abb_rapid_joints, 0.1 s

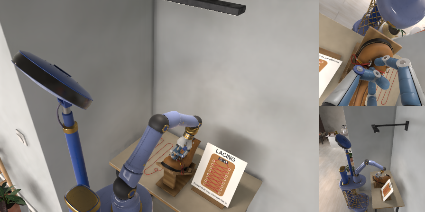R joints 6 34 -1 89 4 86 -96, 448 -32 1045, -48 12 -87, 6 99 10, 23, tips 0 26 99, 13 8 136, -14 8 136. Torso joints 591. Base. Camera -470 -597 2174, 65 50 -57, 62 -78 2
MoveAbsJ [6.2,34.2,-1.1,88.7,3.9,86.3,-96.5], vmax, fine, tool0;
g_MoveTo 22.6;
Set_thumb [0.0,26.3,99.4];
Set_index [13.4,7.8,136.0];
Set_middle [-14.0,8.1,136.1];
Set_torso [591.0];
Set_base [0.0,0.0,0.0];

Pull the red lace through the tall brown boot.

MoveAbsJ [6.3,34.5,-1.1,85.8,3.8,88.9,-96.3], vmax, fine, tool0;
g_MoveTo 25.3;
Set_thumb [0.0,25.6,98.7];
Set_index [15.0,8.1,136.8];
Set_middle [-15.9,9.1,137.1];
